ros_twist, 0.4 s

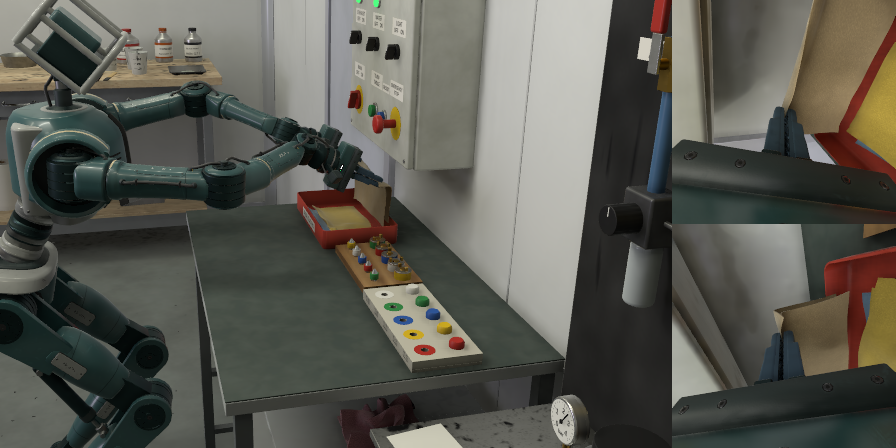R 745 -93 146, 90 0 -43, -43 -1 -90, 2. L 745 92 149, 91 1 -42, -42 -1 -91, 2. Base. Camera 197 -1794 679, 24 91 -34, 97 -25 1

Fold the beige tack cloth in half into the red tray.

right_twist: {linear: {x: 0.001, y: 0.000, z: -0.022}, angular: {x: 0.00, y: 0.09, z: 0.00}}
right_gripper: {position: 0.004}
left_twist: {linear: {x: 0.003, y: 0.000, z: -0.021}, angular: {x: -0.02, y: 0.11, z: -0.02}}
left_gripper: {position: 0.004}
cmd_vel: {linear: {x: 0.000, y: 0.000}, angular: {z: 0.000}}
